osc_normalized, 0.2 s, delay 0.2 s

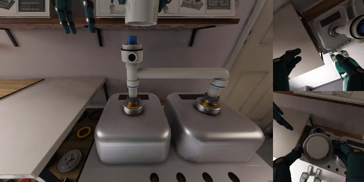R 475 -13 345, 53 21 -82, 35 -94 -1, 69, tips 0 -45 145, 12 41 147, -12 42 147. L 551 181 297, 0 0 -100, -49 -87 0, 93, tips 0 56 146, 12 -55 147, -12 -55 146. Base. Head 0 30. Camera 198 0 267, 87 0 -50, 0 -100 0

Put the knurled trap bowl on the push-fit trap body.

[0.172, 0.060, -0.021, 0.000, 0.000, 0.000, 0.13, 0.000, 0.000, 0.000, 0.000, 0.000, 0.000, 0.000, 0.000, 0.000, 0.000, 0.000, 0.000, 0.000, 0.000, 0.000, -0.48, 0.000, 0.000, 0.000, 0.000, 0.000, 0.000, 0.000, 0.000, 0.000, 0.000, 0.000, 0.000, 0.000, 0.000]
